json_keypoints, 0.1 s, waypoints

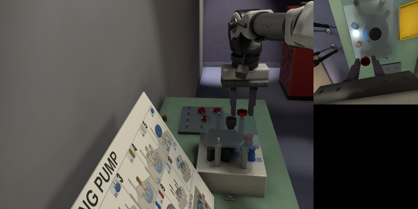R 578 -53 995, -1 1 -100, 100 8 0, 33. Base. Camera 645 715 1348, 19 -90 -40, -98 -18 -5
{"arm": {"points": [578.8, -53.8, 1114.8, 551.6, -55.3, 994.9, 604.8, -50.8, 994.7]}, "base": [0.0, 0.0, 0.000]}

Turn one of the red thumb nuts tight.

{"arm": {"points": [578.5, -54.3, 1115.1, 567.8, -54.3, 995.1, 588.1, -52.7, 995.0]}, "base": [0.4, -0.1, 0.000]}
